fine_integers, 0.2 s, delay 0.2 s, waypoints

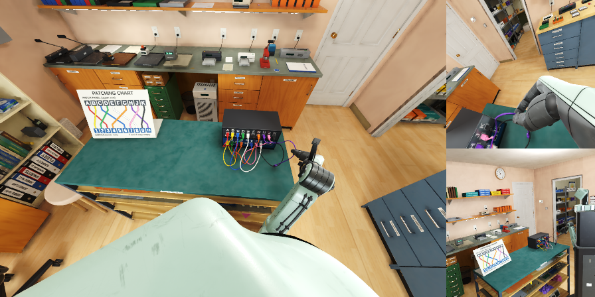R 551 235 1072, 21 82 -53, 83 -44 -35, 0, tips 21 48 149, 24 62 150, 8 54 76, -14 52 68. Base. Head 59 52. Camera 69 64 1606, 32 53 -79, 86 -51 0
55129,23517,107226,-20282,-9701,-7953,0,2103,4761,14909,2394,6177,15016,830,5402,7593,-1424,5220,6775,0,0,0,10300,9070

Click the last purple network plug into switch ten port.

54786,24889,110726,-20521,-10665,-8970,0,2075,6192,14351,2537,4773,14452,833,5377,7619,-1428,5228,6777,5,0,1,10290,9070
